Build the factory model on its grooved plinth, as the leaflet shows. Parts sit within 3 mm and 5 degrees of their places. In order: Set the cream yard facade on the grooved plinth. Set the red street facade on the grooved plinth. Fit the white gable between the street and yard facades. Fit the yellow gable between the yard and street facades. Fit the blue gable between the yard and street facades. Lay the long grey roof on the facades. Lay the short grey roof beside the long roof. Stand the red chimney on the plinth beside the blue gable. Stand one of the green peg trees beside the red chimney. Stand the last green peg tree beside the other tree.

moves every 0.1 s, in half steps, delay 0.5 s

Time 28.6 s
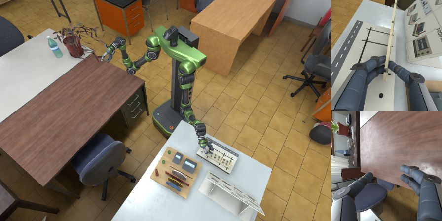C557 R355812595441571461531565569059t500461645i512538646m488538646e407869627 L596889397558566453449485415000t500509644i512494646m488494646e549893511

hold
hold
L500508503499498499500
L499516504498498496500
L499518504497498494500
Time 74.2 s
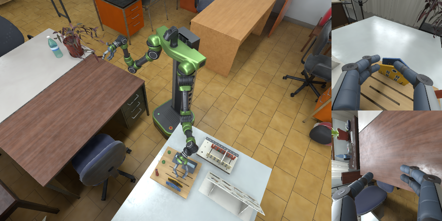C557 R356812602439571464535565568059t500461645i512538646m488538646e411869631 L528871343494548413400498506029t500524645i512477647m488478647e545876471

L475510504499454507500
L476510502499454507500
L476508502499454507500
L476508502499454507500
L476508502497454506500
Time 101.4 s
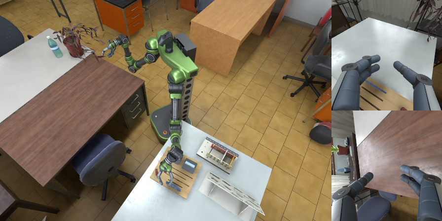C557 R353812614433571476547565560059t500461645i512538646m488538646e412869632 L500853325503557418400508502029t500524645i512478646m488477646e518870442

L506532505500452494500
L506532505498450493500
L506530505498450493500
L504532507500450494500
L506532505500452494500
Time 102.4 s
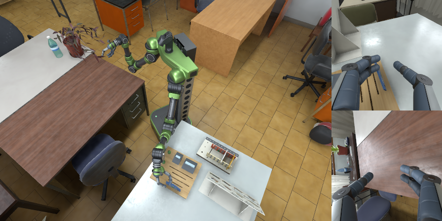C557 R353812614433571476547565560059t500461645i512538646m488538646e412869632 L504867328558555440422516439029t500524645i512478646m488477646e505872447

L506526505500460494500
L506520505498470496500
L506510503500482497500
hold
L501500501500496500500
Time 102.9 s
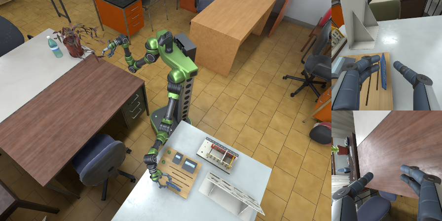C557 R353812614433571476547565560059t500461645i512538646m488538646e412869632 L505874329578552465449518416029t500524645i512478646m488477646e499866442

hold
hold
hold
L510510501
L518520498
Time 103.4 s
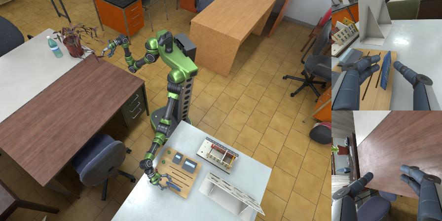C557 R353812614433571476547565560059t500461645i512538646m488538646e412869632 L506878330585549481468520407029t500524645i512478646m488477646e495859437

L524532498
L525534496
L521534498500500503500
L514528499
L508518500
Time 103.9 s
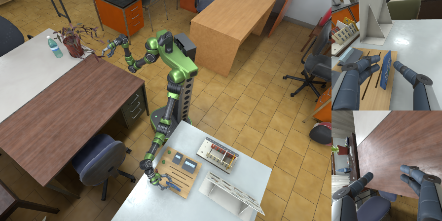C557 R353812614433571476547565560059t500461645i512538646m488538646e412869632 L507879330585549482469520407029t500524645i512478646m488477646e495859436

hold
hold
hold
hold
Lt500495500i500505500m500504500
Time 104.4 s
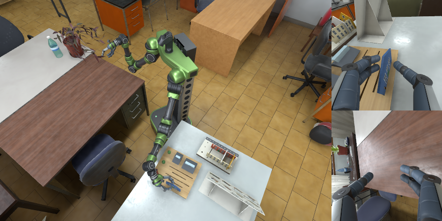C557 R353812614433571476547565560059t500461645i512538646m488538646e412869632 L511886329584550482469519407029t500524645i512478646m488477646e498860437

hold
Lt500495500m500504500
Lt500495500i500505500m500504500
Lt500495500i500505500m500504500
Lt500495500i500505500m500504500
Lt500495500i500505500m500504500
Lt500495500i500505500m500504500
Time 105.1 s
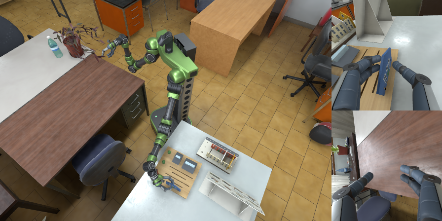C557 R353812614433571476547565560059t500461645i512538646m488538646e412869632 L511886329584550482469519407023t500520645i512481646m488480646e498861437

Lt500495500i500505500m500504500
Lt500495500i500505500m500504500
Lt500500499i500501500m500504500
Lt500501499m500504500
Li500500499m500505500
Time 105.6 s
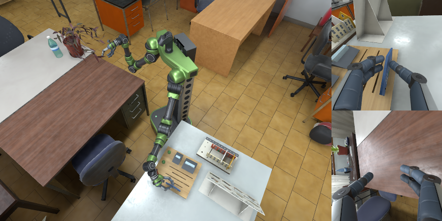C557 R353812614433571476547565560059t500461645i512538646m488538646e412869632 L511886329584550482469519407009t500512645i512488647m488486646e498861437

Lt500494498i500505498m500503499
Lt500482492i500514494m500511495
Lt500472484i500522489m500519489
L500490503t500472482i500524487m500522487
L500476503t500473483
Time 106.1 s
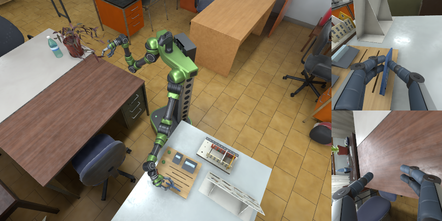C557 R353812614433571476547565560059t500461645i512538646m488538646e412869632 L511886329584550482469519407004t500511645i512490647m488491647e498861437

L501456501
L501434501t500474484
L503412503
L503392503
L501378501
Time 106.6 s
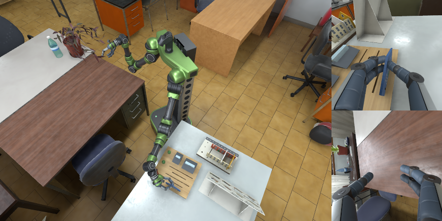C557 R353812614433571476547565560059t500461645i512538646m488538646e412869632 L511886329584550482469519407000t500507644i512492646m488492646e498861437

L501372501
L501372501
L503372503
L503374503
L503376503
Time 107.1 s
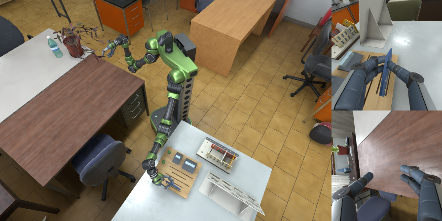C557 R353812614433571476547565560059t500461645i512538646m488538646e412869632 L511872329584551482469519407000t500507644i512492646m488492646e497859436

L501388501
L501406501
L501436501
L503464503
hold
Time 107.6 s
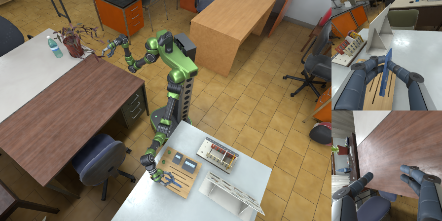C557 R353812614433571476547565560059t500461645i512538646m488538646e412869632 L511846329584551482468519407000t500507644i512492646m488492646e496850430

hold
L501496501
hold
hold
Lt500475485i500525486 B495497506
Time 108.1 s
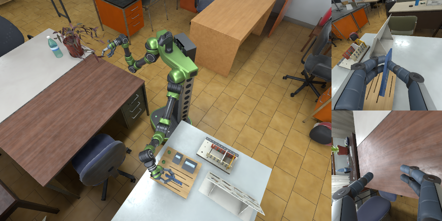C557 R353812614433571476547565560059t500461645i512538646m488538646e412869632 L511829329584551482469519407000t500507644i512492646m488492646e494841425

B485493516
B474487527
B465482536
B457478545
B451474552
B447471557
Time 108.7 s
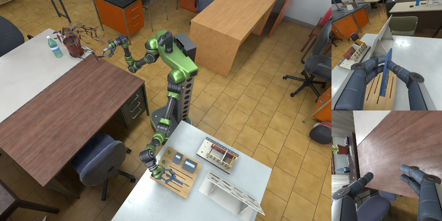C557 R353812612434571474546564561059t500461645i512538646m488538646e413869633 L517829331585550484471520406000t500507644i512492646m488492646e499841427

L497498503 B444470560
B443469562
B444469561
B447471558
B452474553
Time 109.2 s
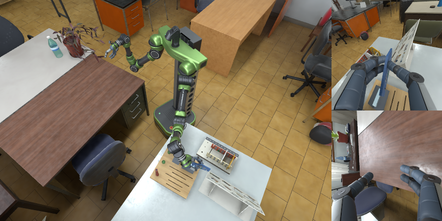C557 R363812606439571463534565568059t500461645i512538646m488538646e417869637 L574828359586551499488519403000t500507644i512492646m488492646e538841450

B458478546
B466482537
B474487527
B484492517
hold
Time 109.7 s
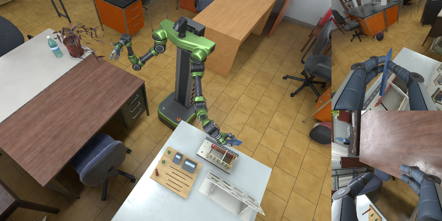C557 R375812601449570450518565574059t500461645i512538646m488538646e421869642 L636828406584551518510519402000t500507644i512492646m488492646e580841487

L500502497501500499500
hold
hold
L503494508
hold
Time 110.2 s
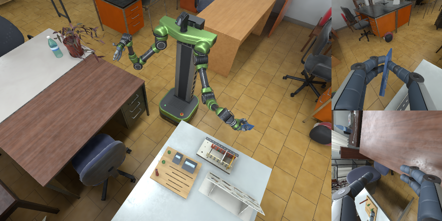C557 R380812600454570446511565575059t500461645i512538646m488538646e422869644 L657828430582551526518519404000t500507644i512492646m488492646e595841504

Lt500476486m500522487
hold
hold
hold
hold
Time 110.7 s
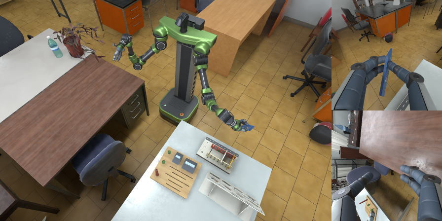C557 R380812599454571446511565575059t500461645i512538646m488538646e422869644 L657828428583550526518520404000t500507644i512492646m488492646e594841504

L499498504500502500500
L492502500500510500500
L481508496499520501500
L470514494499532501500
L464520494497540503500i500526485
